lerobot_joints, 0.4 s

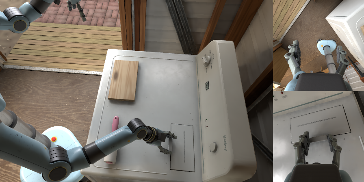R joints 16 31 70 2 -54 55, 548 -594 18, 48 -47 -74, -79 -60 -14, 58. L joints 53 0 62 0 -114 0, 614 241 189, 0 0 -100, 0 -100 0, 104. Torso joints 627. Camera 244 -720 977, 33 40 -86, 77 -64 0
{"right_j1.pos": 15.5, "right_j2.pos": 30.9, "right_j3.pos": 70.1, "right_j4.pos": 2.3, "right_j5.pos": -54.4, "right_j6.pos": 55.3, "right_grip.pos": 56, "left_j1.pos": 52.9, "left_j2.pos": 0.0, "left_j3.pos": 61.5, "left_j4.pos": 0.0, "left_j5.pos": -114.3, "left_j6.pos": 0.0, "left_grip.pos": 100, "t1.pos": 627.0}

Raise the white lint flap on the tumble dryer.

{"right_j1.pos": 15.6, "right_j2.pos": 31.7, "right_j3.pos": 72.2, "right_j4.pos": 2.9, "right_j5.pos": -56.8, "right_j6.pos": 55.0, "right_grip.pos": 46, "left_j1.pos": 52.7, "left_j2.pos": 0.0, "left_j3.pos": 61.9, "left_j4.pos": 0.0, "left_j5.pos": -114.5, "left_j6.pos": 0.0, "left_grip.pos": 100, "t1.pos": 627.0}
